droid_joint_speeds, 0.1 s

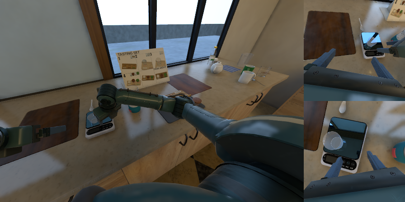R joints 64 19 -65 96 48 -89 43, 532 -18 51, 40 15 -90, 38 -92 2, 75. L joints 110 64 -110 132 57 -55 60, 474 187 147, 66 -24 -71, -34 -94 0, 110. Torso joints 357. Base. Camera 105 -42 447, 69 -38 -62, -48 -88 0

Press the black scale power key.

[-0.07, 0.05, -0.03, 0.02, -0.05, 0.07, -0.01, 0.32, 0.00, 0.01, 0.00, 0.00, 0.00, 0.00, -0.01, 0.00, 0.000, 0.000, 0.000, 0.00]
